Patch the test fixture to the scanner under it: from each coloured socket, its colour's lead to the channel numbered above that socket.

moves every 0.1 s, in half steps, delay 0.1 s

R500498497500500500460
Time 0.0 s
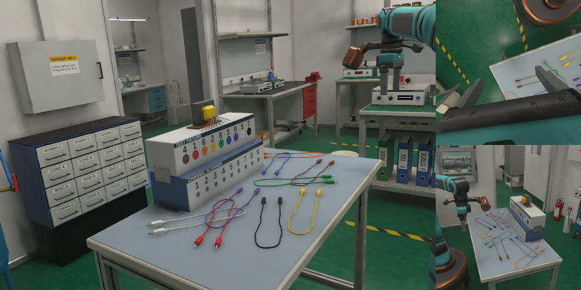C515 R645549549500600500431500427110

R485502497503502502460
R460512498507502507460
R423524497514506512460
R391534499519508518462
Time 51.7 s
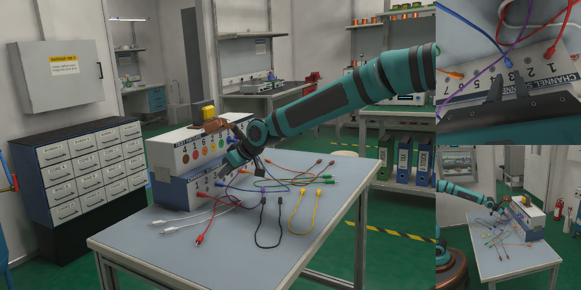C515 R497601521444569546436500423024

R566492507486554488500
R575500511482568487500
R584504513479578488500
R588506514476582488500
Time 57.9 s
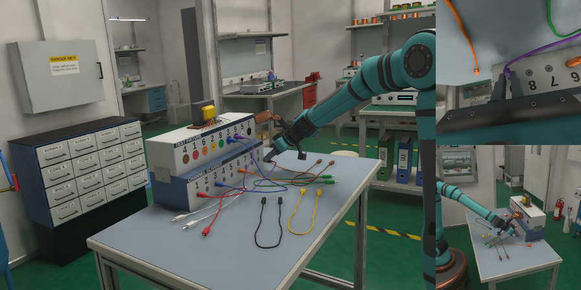C515 R539610578439566544440499420012

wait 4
R493496503501498498500
R487496505
R481498509500498497500
R481498509
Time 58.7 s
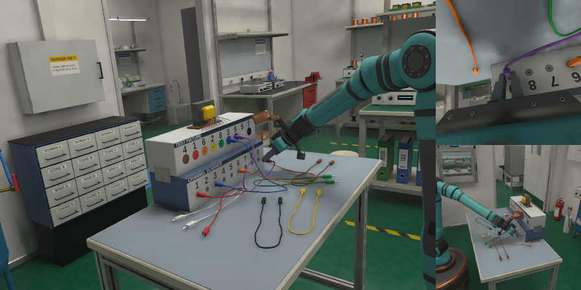C515 R538610579440566544441500419012

R482498512
R482498512
R482498512
R483498510
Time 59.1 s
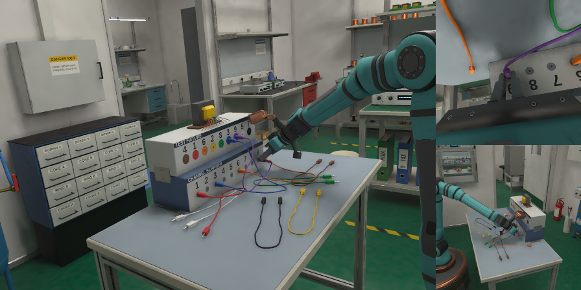C515 R535610581440567543442500419012

R486498510
hold
R491498506503500502500
hold
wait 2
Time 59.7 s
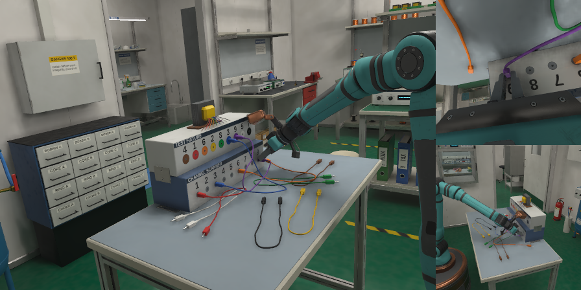C515 R534610582440568543442500419012

R496498502
R501498498503500502512
R502498497
hold
hold
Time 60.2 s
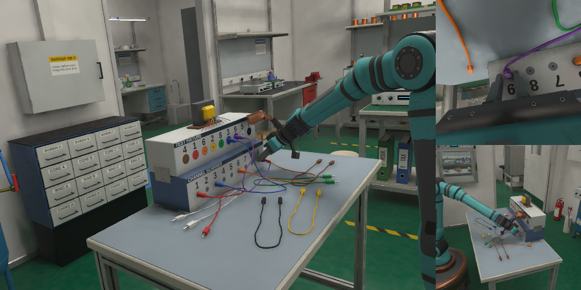C515 R534611582440567544442501419024

R503490495
R509472491500502500500
R520448482500506500500
R543422464498518499500
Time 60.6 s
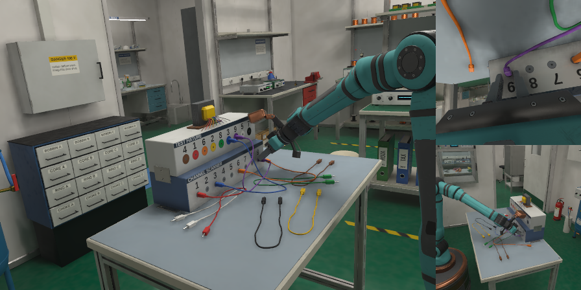C515 R535608581440567544441500419024

R564408447497530498500
R577408437496542495500
R578420435496548495500
R575434435495552494500
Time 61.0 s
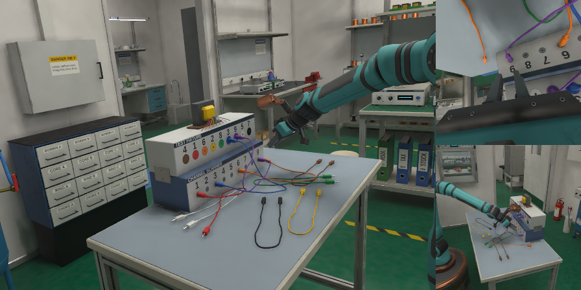C515 R546593572450569553427500432024

R574442440493554495500
R574446440493556495500
R573450439493560495500
R574454437493564495500
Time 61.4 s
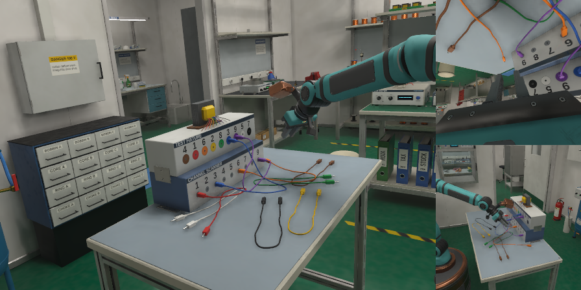C515 R559583562471572563409500459024

R577458437491570496500
R581462435490576497500
R578470435488582499500
R571480438488586499500
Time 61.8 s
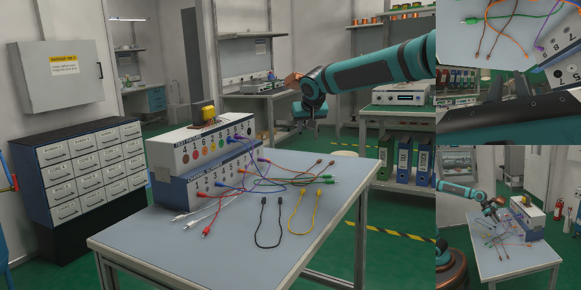C515 R573576550500576565400499501024

R562494443490588500500
R552506451489590502500
R541522456489590505500
R531536463488588506500
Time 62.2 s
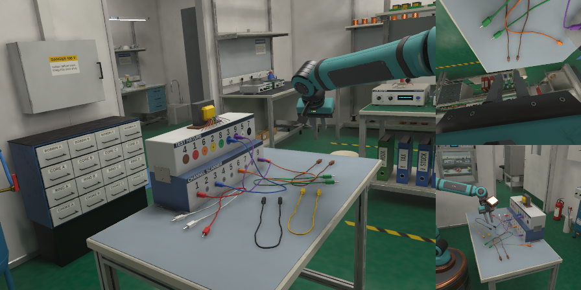C515 R583575541530580551415499552024

R522552469488588506500
R514560473490588507500
R509574477491588509500
R504582481493586510500
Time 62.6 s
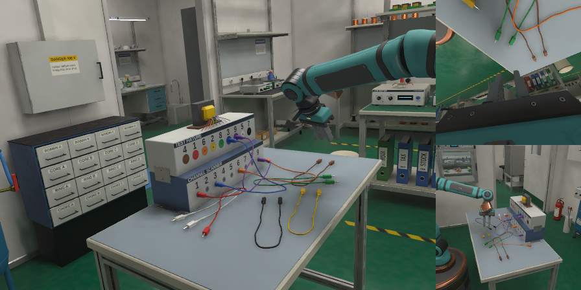C515 R587584536547585525454499589024

R500592483494582508500
R498594486496572509500
R497584490498552506500
R499564494498530503500
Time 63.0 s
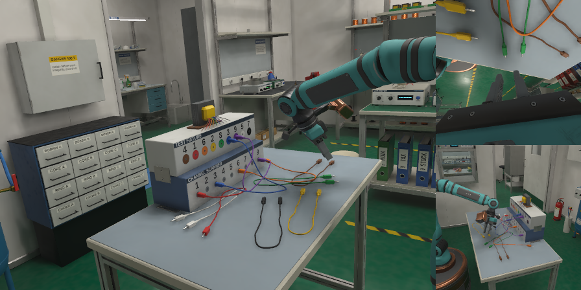C515 R587601533548588500501499600024

R498538496499514502500
hold
R500502497
hold
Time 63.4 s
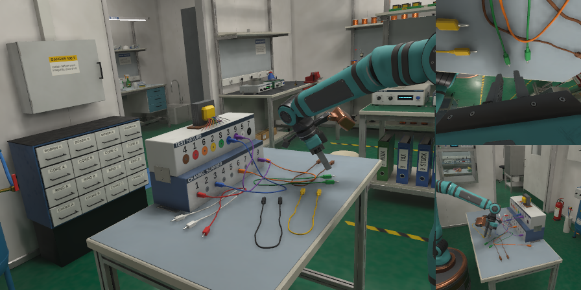C515 R587607533547588495510500599024

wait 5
R504504498498500489500
R507510497497500473500
R508522499496500458500
R510532500495500448500
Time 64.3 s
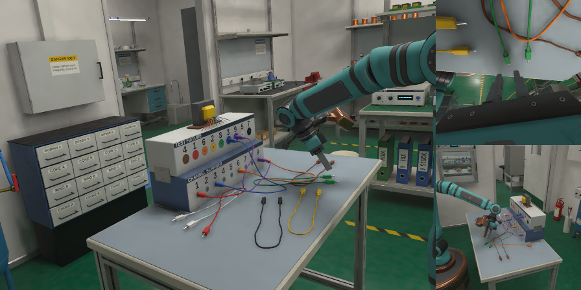C515 R588608533552585494510500599024

R508542499496500458500
R506546499496500470500
R504540498
R504530498
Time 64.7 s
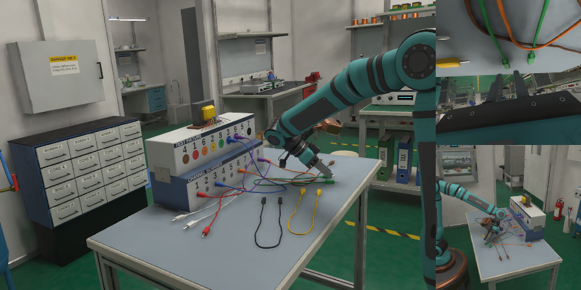C515 R589615533572569492510500599024

R502518497
R501506498500500500476
hold
hold
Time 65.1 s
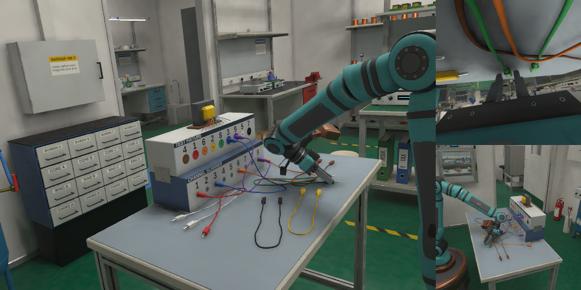C515 R589620533574567492510500599017

R500498497
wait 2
R501474498
R502446497500496503500
R507418493501480508500
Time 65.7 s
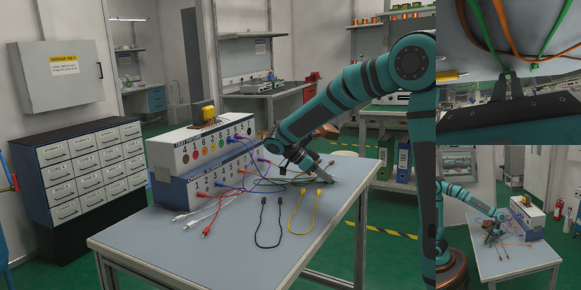C515 R589619533574567492510501599012

R512406486501460516500
R516420484498442523500
R515444482498430528500
R514468483495422528500
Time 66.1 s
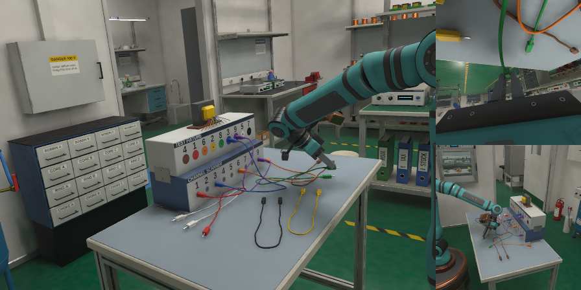C515 R591606532570571503495501600012

R510480485493420524500
R505484489491418520500
R497488493490418517500
R490488497491416513500
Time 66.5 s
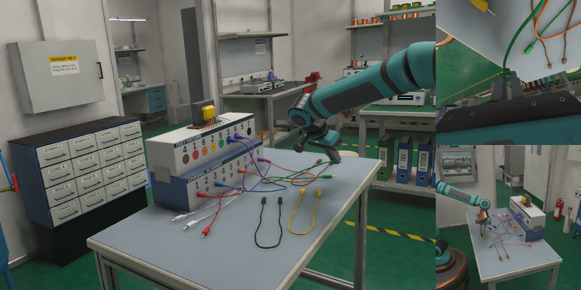C515 R593600529547583530445501583012

R482488505493416510500
R473488510495414507500
R465488519498414503500
R455488525504416501500
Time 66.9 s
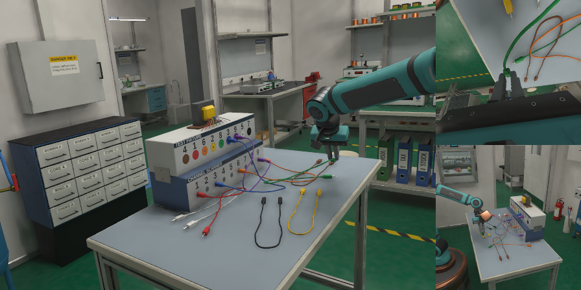C515 R590598530522587543411501545012

R447490534509416501500
R438488539513416502500
R430488544517418504500
R426490546520422507500
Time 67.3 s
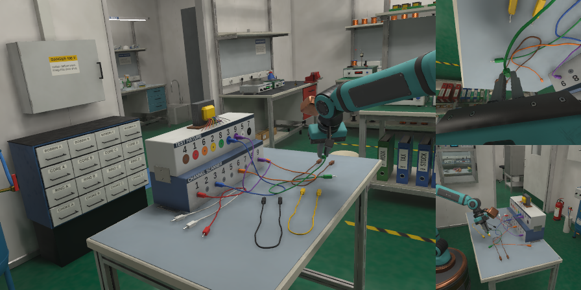C515 R581596535497586551400501494012

R428492547520428509500
R427496548521434512500
R424498549520438514500
R417506554518440515500
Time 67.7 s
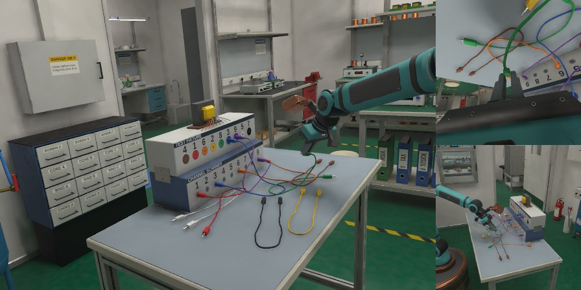C515 R570595542473580554411501455012

R407516562517442517500
R399534570513454516500
R394550577509468511500
R396554574
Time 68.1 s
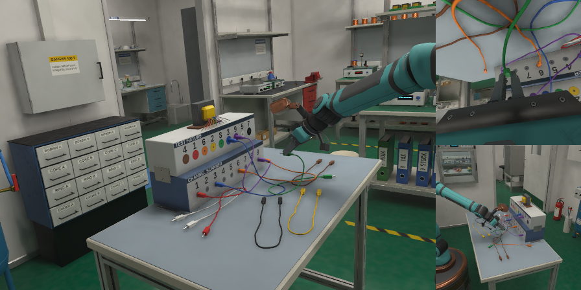C515 R552597554446570547435501424012

R404546567
R424538552500498503500
R449538535
R474530516
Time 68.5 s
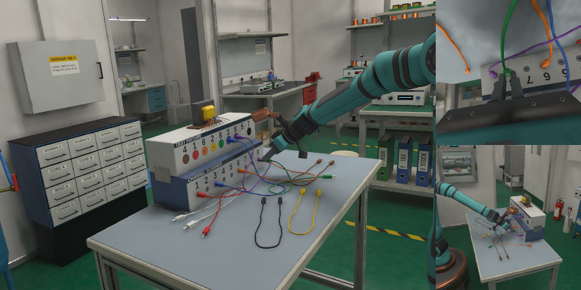C515 R536606566441568544441501419012

R489516505
hold
hold
hold
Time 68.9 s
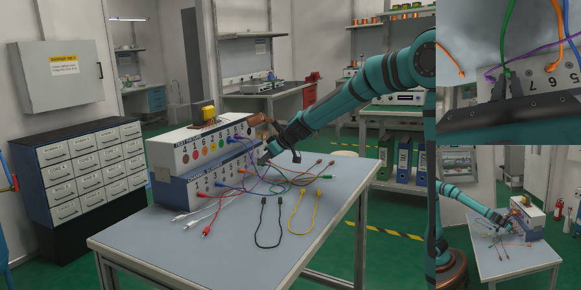C515 R532610568440567544441501419012

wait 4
R493496503499500502500
R487496508
R482496512
R482496512
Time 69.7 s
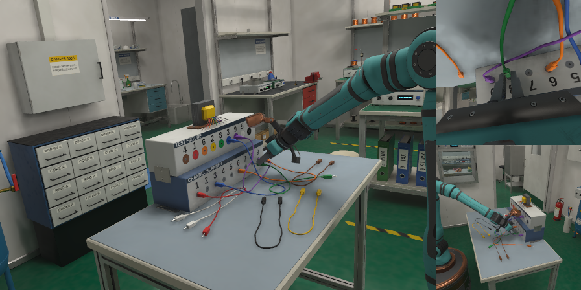C515 R531610569440567544441500419012

R483496510
R482498512
R482498512
R482498512
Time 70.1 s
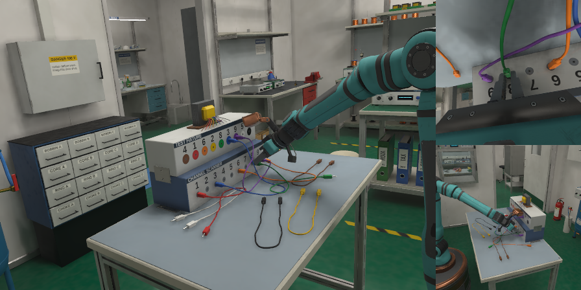C515 R529610571440567543441500419012

hold
hold
hold
R496498502
R501498498502500501512
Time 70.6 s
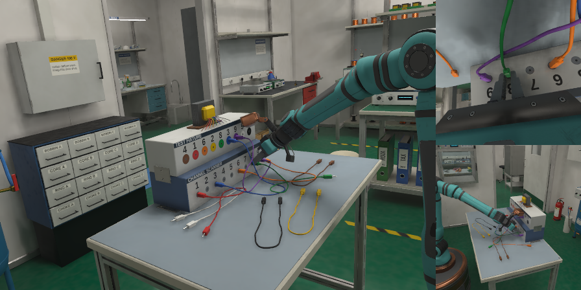C515 R527610572440568543441499419012

R502498497
hold
hold
R503490495
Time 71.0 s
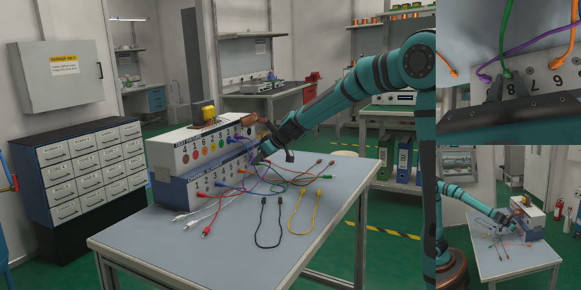C515 R527610572440567543441500419024

R511476491
R524454480
R544428465
R562410451500502500500
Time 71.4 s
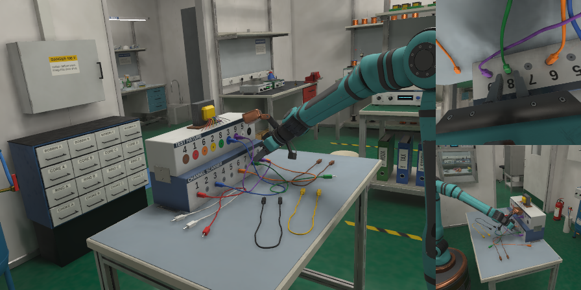C515 R530606570440567543441500419024

R572406433496506495500
R575416418491512489500
R569444402482522480500
R561470389475532473500
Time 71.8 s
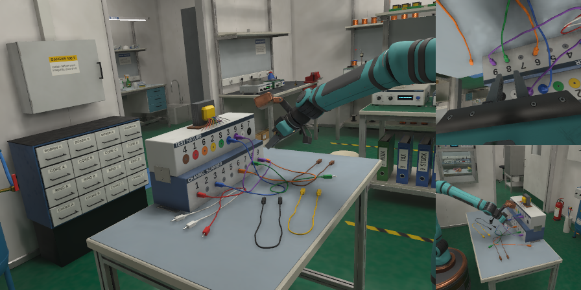C515 R542590558444571544438499422024

R554494379469540468500
R548508373464546467500
R536518366462554471500
R518524361463564476500
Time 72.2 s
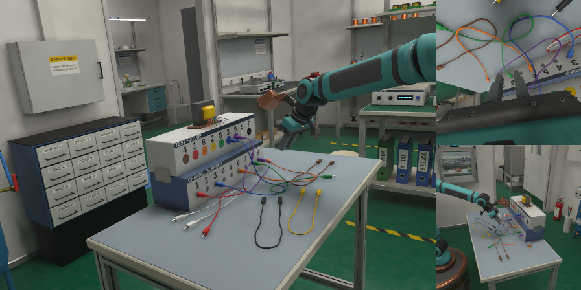C515 R552589537469587539420498440024

R490528368471570482500
R460530383483572490500
R430530404495570497500
R410532427509568501500
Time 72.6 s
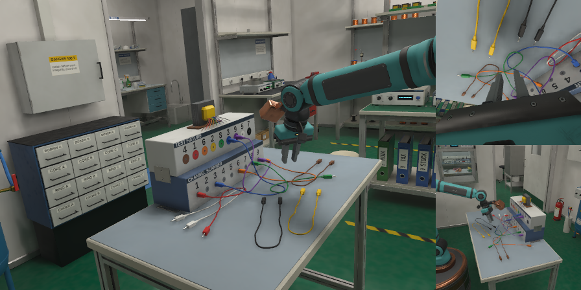C515 R549594515493594533402500478024

R402536445517562500500
R404542459520552499500
R420546471518540498500
R448546483513526499500
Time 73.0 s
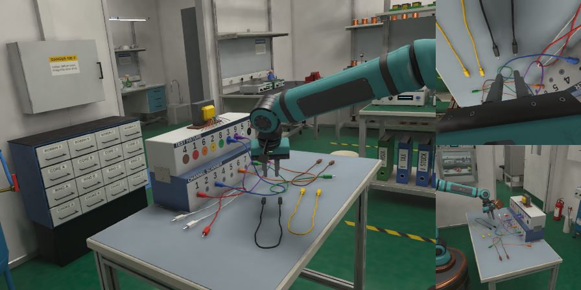C515 R532601505507590542401500515024

R474538492507514500500
R492522497
hold
R501500498
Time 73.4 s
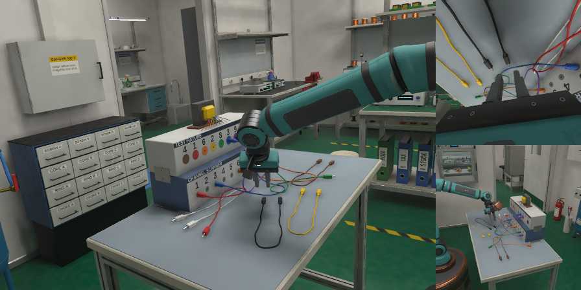C515 R527607504511588546403500524024

hold
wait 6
R502504501512500496500
R504510505526498494500
R504522508542496488500
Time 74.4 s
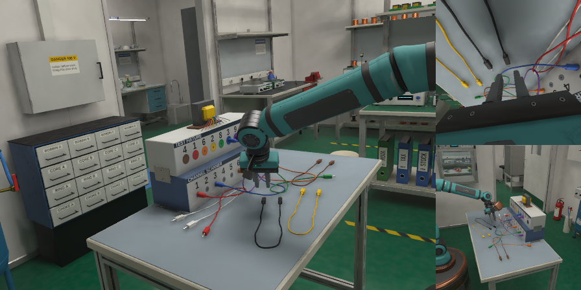C515 R527608504511588547403500524024

R503528510550494489500
R501540508543494491500
R499544504528496495500
R502542501514498498500
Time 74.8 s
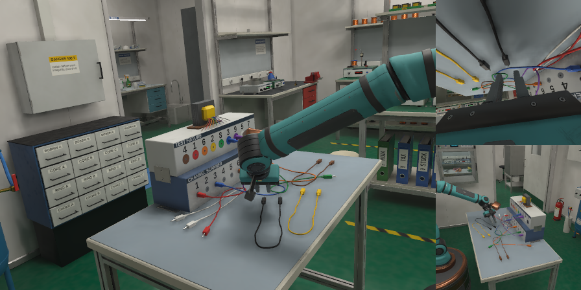C515 R528612505515573566402500521024

R503532500
R503518500
R503506500500500500476
hold
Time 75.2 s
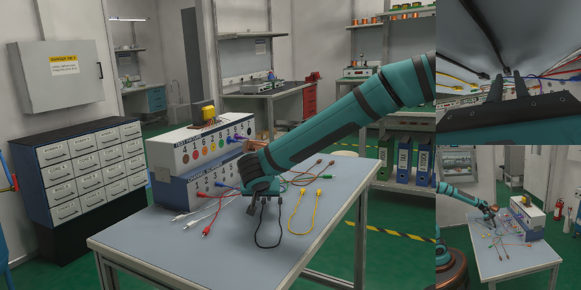C515 R528619506515566573402500520024

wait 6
R502498501
hold
hold
hold
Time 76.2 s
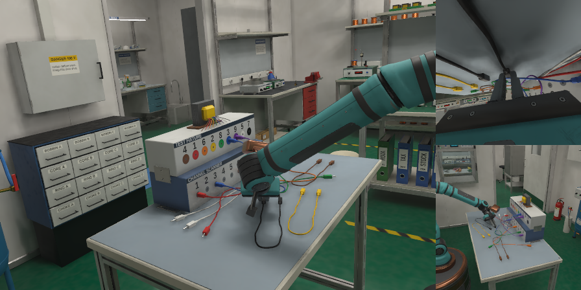C515 R528620506515567573402500520012

R499480484500498500500
R500458473500496500500
R511422474500480500500
R528400488499464502500
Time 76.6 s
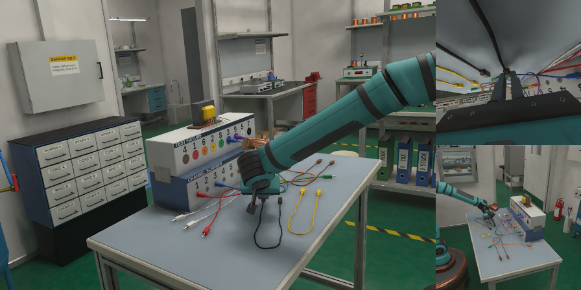C515 R527615503514566573402500518012

R547398513499446502500
R557414533499436502500
R558438546502438501500
R555456551502444501500
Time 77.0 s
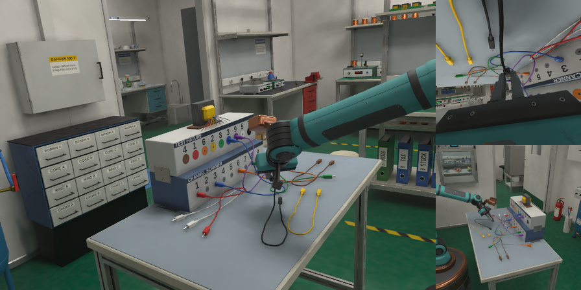C515 R535599506490568573401500486012

R548468553502452501500
R542476552502460501500
R539482549502466501500
R534488546502470501500
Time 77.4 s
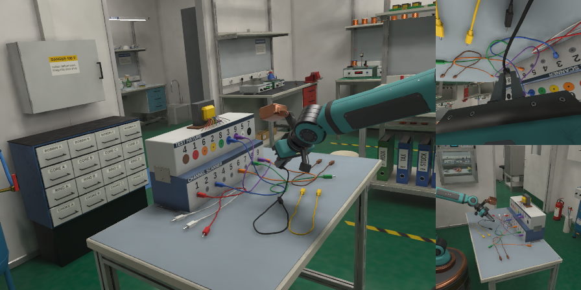C515 R543594515469567567409500458012

R531490546502472501500
R527494548503474500500
R526496550503474500500
R521502557501472498500
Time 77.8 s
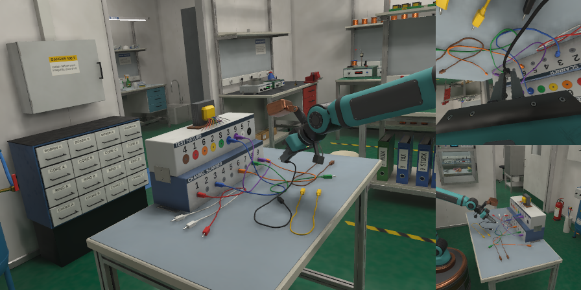C515 R548593524457567561418500443012

R515506565500470500500
R499514578500468500500
R471528590502466501500
R439540597502470501500
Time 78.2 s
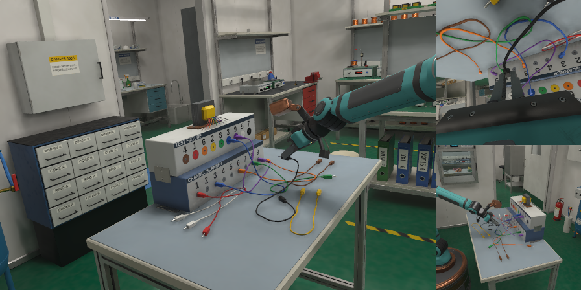C515 R550595536447567552430500429012

R414546594502476501500
R402544583502486501500
R403538568502492501500
R418536550
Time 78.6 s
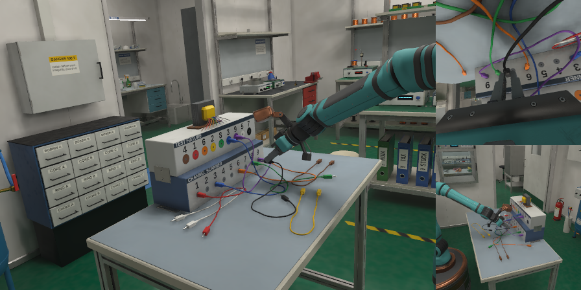C515 R535603553441567545440500420012

R443534533
R468528517
R487516505
R496506499
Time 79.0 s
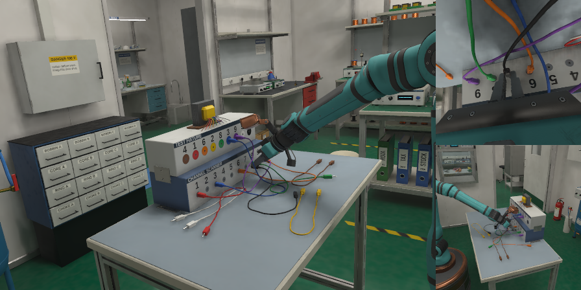C515 R525609559440566544441500420012

hold
hold
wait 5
R493496500500498500500
R488496504
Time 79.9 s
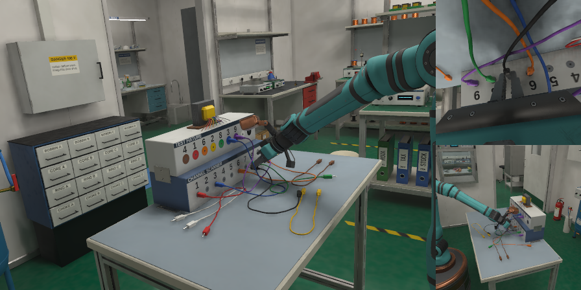C515 R525610559440566544441500420012

R483498507
R483498510
R482496512
R481498513
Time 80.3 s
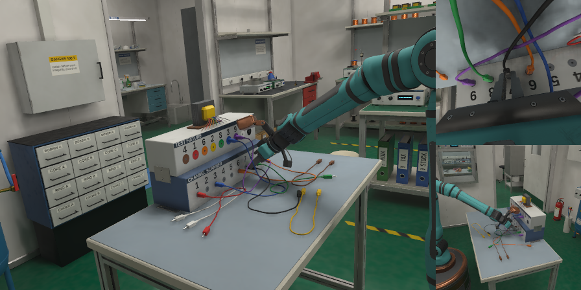C515 R522610561440567544441500419012

R481498513
R482498512
R486498510
hold
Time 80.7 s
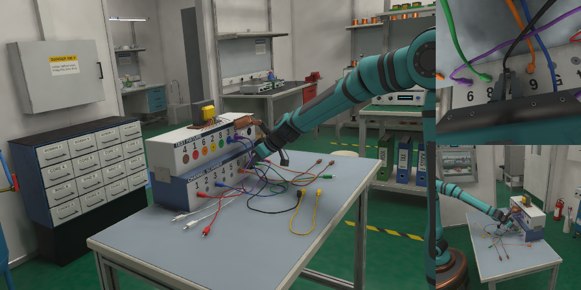C515 R520610562440567543441500419012

hold
R496498502
R501498498503500502512
R502498497
hold
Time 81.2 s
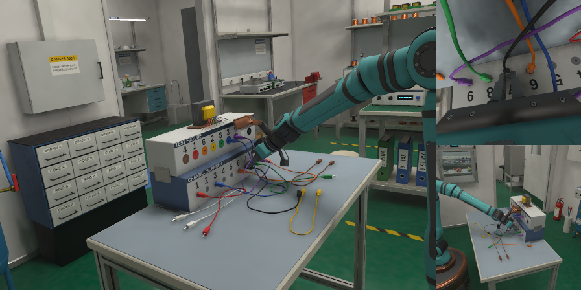C515 R520610562440567543441500419013

hold
R503492495
R513476489
R525456481
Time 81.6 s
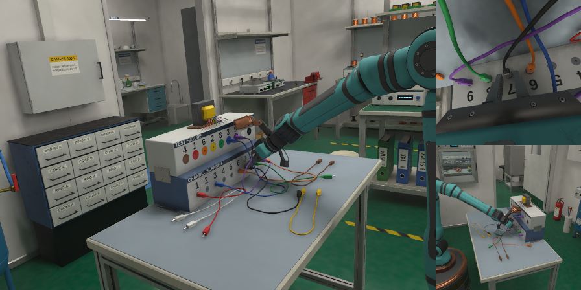C515 R520610562440566544441500419024

R546428466
R562412453
R577406439498506499500
R586416431497514498500
